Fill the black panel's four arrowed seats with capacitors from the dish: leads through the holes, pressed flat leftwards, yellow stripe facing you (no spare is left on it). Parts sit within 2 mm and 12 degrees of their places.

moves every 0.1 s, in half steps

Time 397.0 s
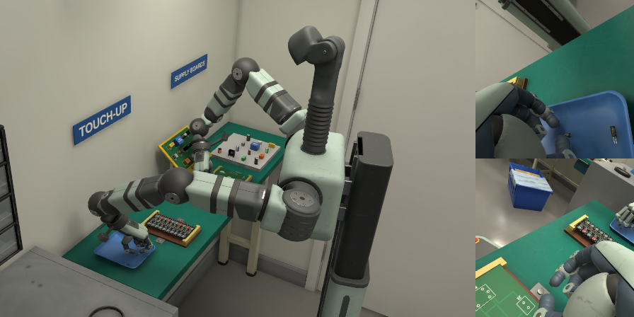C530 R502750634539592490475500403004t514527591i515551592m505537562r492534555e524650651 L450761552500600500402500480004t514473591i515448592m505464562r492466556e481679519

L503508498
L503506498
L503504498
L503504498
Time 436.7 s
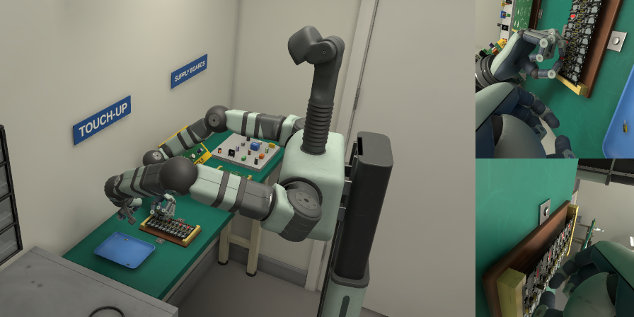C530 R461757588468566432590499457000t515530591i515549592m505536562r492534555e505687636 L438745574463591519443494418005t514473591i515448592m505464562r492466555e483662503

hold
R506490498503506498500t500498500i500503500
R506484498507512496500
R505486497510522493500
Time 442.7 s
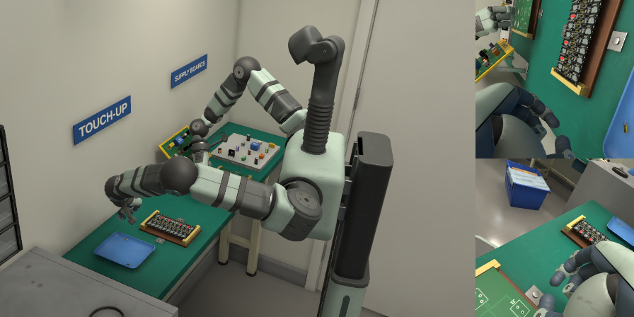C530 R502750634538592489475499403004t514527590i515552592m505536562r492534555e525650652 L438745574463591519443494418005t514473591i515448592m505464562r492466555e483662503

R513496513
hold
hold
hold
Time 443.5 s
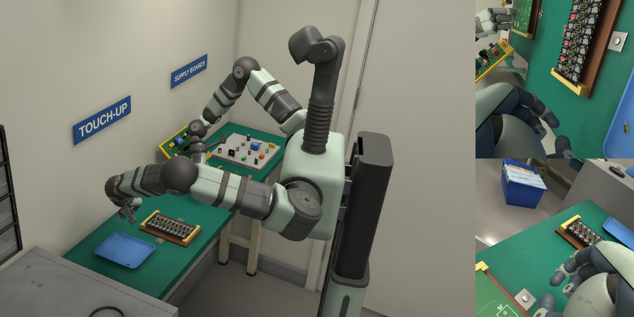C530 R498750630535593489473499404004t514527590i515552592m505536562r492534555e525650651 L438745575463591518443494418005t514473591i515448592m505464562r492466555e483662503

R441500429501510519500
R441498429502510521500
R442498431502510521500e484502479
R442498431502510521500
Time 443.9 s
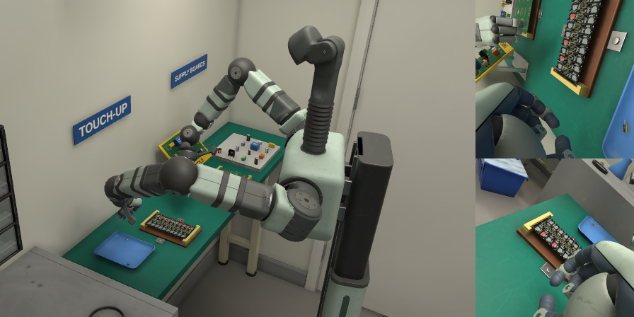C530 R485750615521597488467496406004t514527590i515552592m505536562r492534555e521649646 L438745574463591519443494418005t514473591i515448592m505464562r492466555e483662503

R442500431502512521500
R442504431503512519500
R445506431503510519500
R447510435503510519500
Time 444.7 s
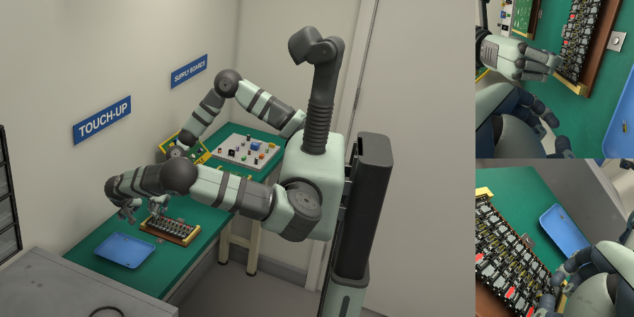C530 R462756590495599490456489411004t514527590i515552592m505536562r492534555e511655632 L438745574463591519443494418005t514473591i515448592m505464562r492466555e483662503

R499510496
hold
hold
R502498499
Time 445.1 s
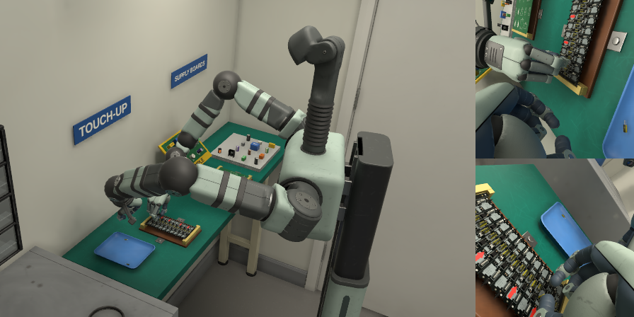C530 R462757589495599490456489411004t514527590i515552592m505536562r492534555e510656632 L438745574463591519443494418005t514473591i515448592m505464562r492466555e483662503

R502500499
R503502498
R503504498
R503504498
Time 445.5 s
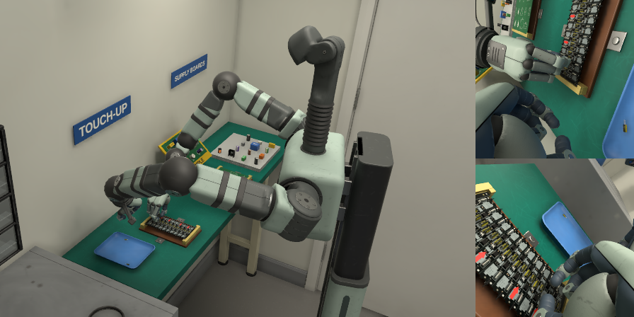C530 R462758589495599490456489411004t514527590i515552592m505536562r492534555e510656632 L438745574463591519443494418005t514473591i515448592m505464562r492466555e483662503

R501504497
R498502494
R499500491
R499500491
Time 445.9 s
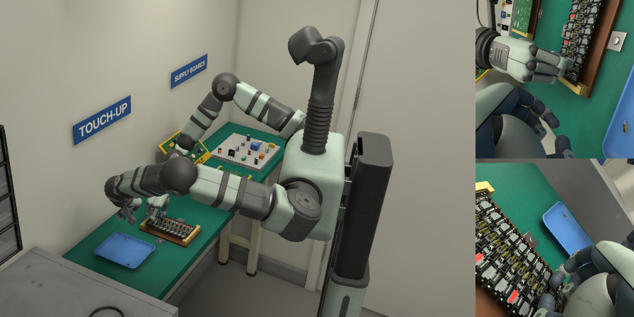C530 R461759588495599490456489411004t514527590i515552592m505536562r492534555e509657631 L438745574463591519443494418005t514473591i515448592m505464562r492466555e483662503

R499498491
R496498491
R496498491
R499500491t501501500
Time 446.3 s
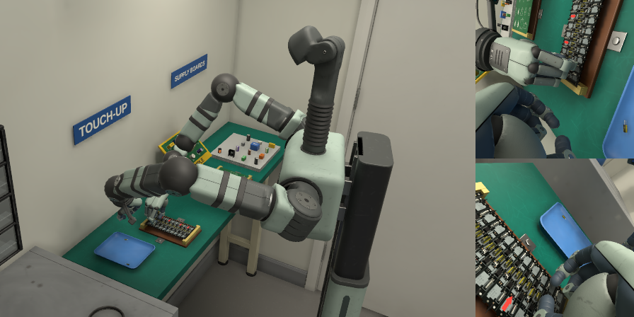C530 R460759586495599490456489411005t514526591i515552592m505536562r492534555e509657630 L438745574463591519443494418005t514473591i515448592m505464562r492466555e483662503

R500502493t501502500
hold
hold
R503502501
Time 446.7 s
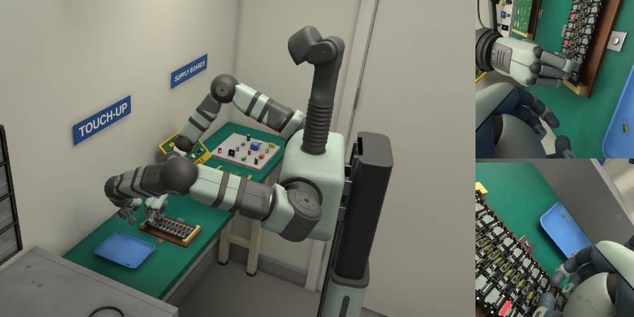C530 R460759585495599490456489411003t515528590i515552592m505536562r492534555e508658629 L438745574463591519443494418005t514473591i515448592m505464562r492466555e483662503

hold
hold
Rt500499500
hold
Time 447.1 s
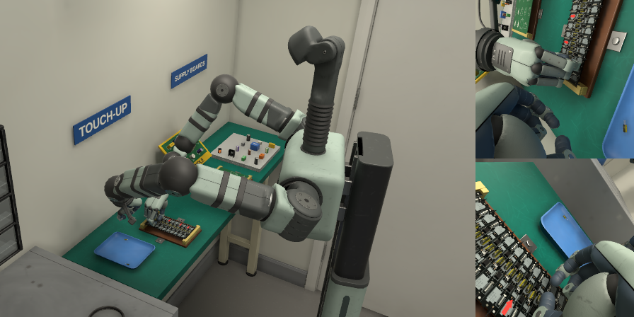C530 R460759585495599490456489411003t515528590i515552592m505536562r492534555e508658629 L438745574463591519443494418005t514473591i515448592m505464562r492466555e483662503

hold
hold
R500498500t499498501
R500500500
R500500500
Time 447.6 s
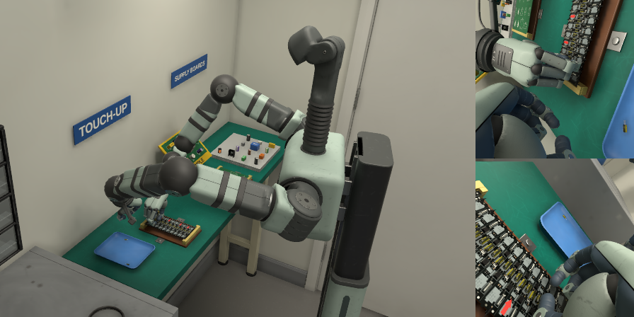C530 R460759585495599490456489411004t514527590i515552592m505536562r492534555e508658629 L438745574463591519443494418005t514473591i515448592m505464562r492466555e483662503

hold
hold
hold
hold
R510484508
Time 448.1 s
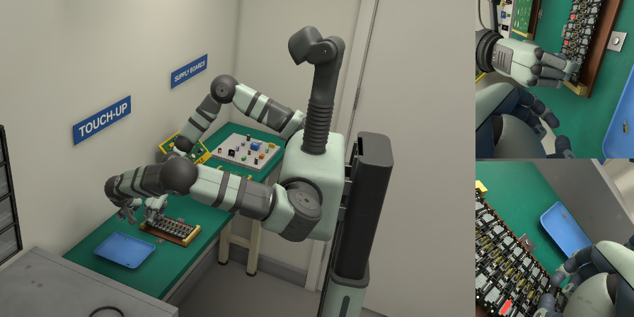C530 R460759586495599491456489411004t514527590i515552592m505536562r492534555e508658629 L438745574463591519443494418005t514473591i515448592m505464562r492466555e483662503

R518466517
R532452527
R543446536t501501500
R552444545
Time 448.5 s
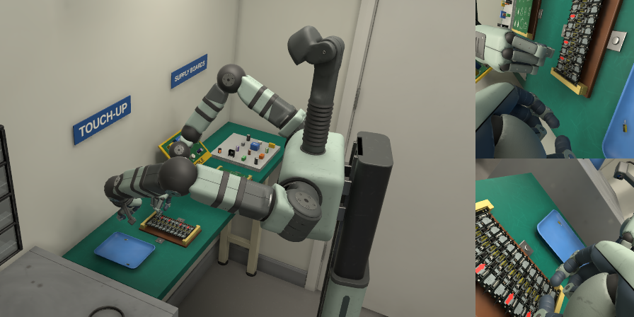C530 R466750591495599491456489411005t514526591i515552592m505536562r492534555e514649633 L438745574463591519443494418005t514473591i515448592m505464562r492466555e483662503

R552446545
R533466528
hold
hold
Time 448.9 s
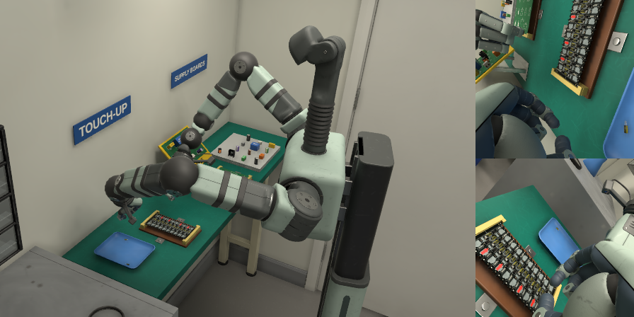C530 R473743598495599490456489411004t515527591i515552592m505536562r492534555e521641637 L438744574463591519443494418005t514473591i515448592m505464562r492466555e483662503

hold
hold
hold
R522486514t499496500i499503500 L504482492t500503500i499496500
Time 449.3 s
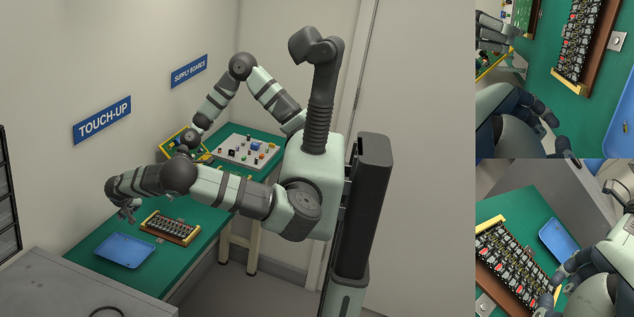C530 R472743598495599490456489411004t515527591i515552592m505536562r492534555e521642637 L438745574463591519443494418005t514473591i515448592m505464562r492466555e483662503

R539476529t499492501i499507500 L507470486t500507501i499493500
R547470534t499490500i499510499 L509462484t499510500i499490500
R545472532t499489499i499511499 L509464484t499510500i499490500
R544472533t499492499 L508464483t499508500
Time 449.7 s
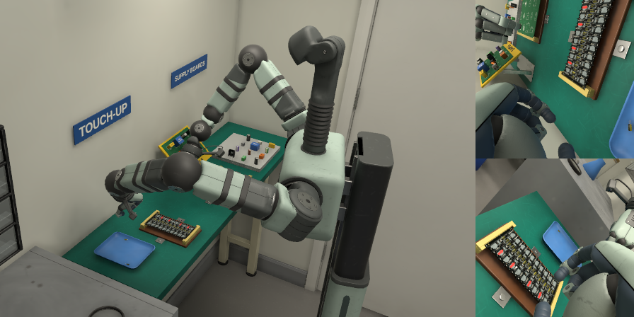C530 R480738603495599491456489411016t514519591i514560592m505536562r492534555e530636641 L439739572463591519443494418016t514481591i514440592m505463562r492466555e485657500

R540474531i499504500 L506466484
R527484518 L503480491t500502500
L502492496
hold
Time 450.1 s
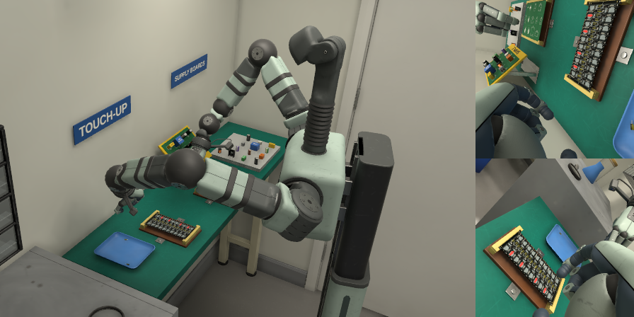C530 R487734609495599490456489411025t513513590i513565591m505536562r492534555e536632644 L440733569463591518443493418025t513486591i513435592m505463562r492466555e486654498

hold
hold
hold
hold
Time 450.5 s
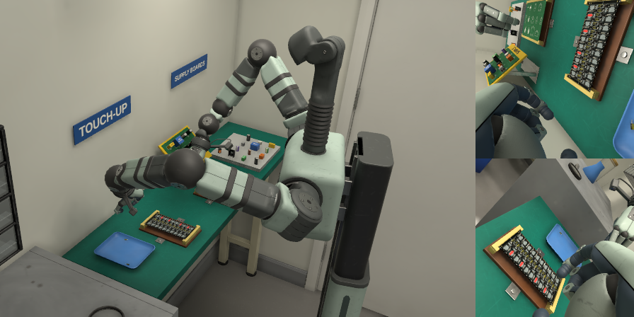C530 R486734609495599491456489411025t513513590i513566591m505536562r492534555e535632643 L440733569463591518443494418025t514486591i513435592m505463562r492466555e486654498

L504496499
hold
hold
hold
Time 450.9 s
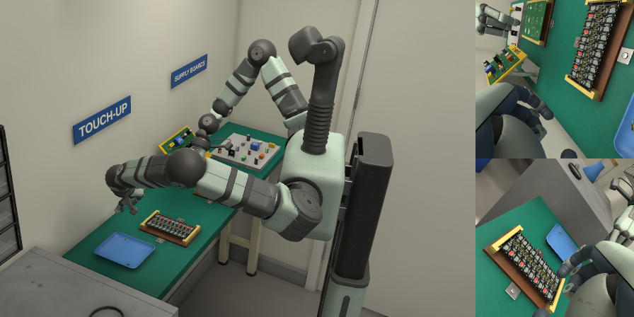C530 R486734609495599491456489411025t513513590i513566591m505536562r492534555e535632643 L440733569463591518443494418025t514486591i513435592m505463562r492466555e486653498

hold
hold
hold
hold
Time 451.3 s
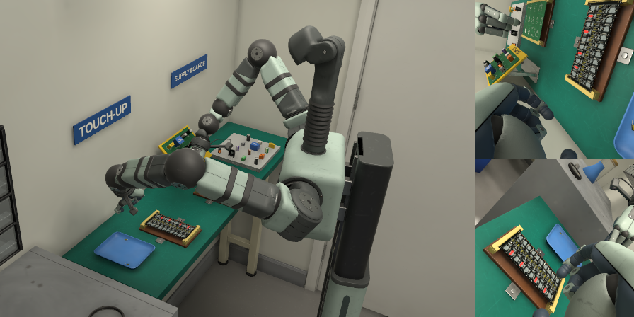C530 R486734609495599491456489411025t513513590i513566591m505536562r492534555e535632643 L440733569463591519443494418025t514486591i513435592m505463562r492466555e486653498

hold
hold
hold
hold
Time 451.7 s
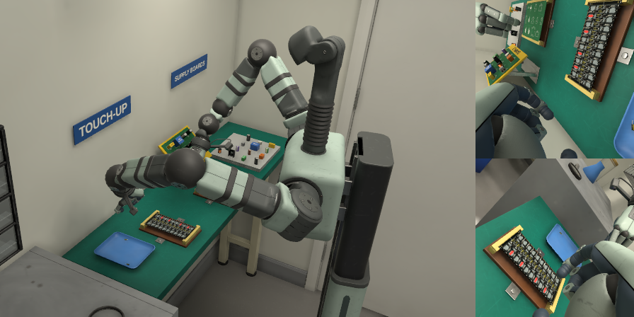C530 R486734609495599491456489411025t513513590i513566591m505536562r492534555e535632643 L440733569463591519443494418025t514486591i513435592m505463562r492466555e486653498

done
